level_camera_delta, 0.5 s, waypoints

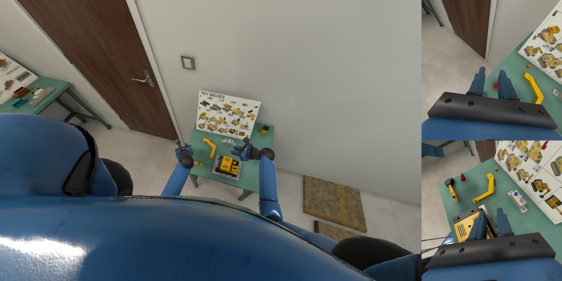R 147 794 380, -58 68 44, 61 0 80, 25. L -176 796 411, -25 64 73, 95 0 32, 30. Base. Camera 933, 0 87 50, 100 0 0

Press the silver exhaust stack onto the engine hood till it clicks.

R527525586504547504510 L500500500
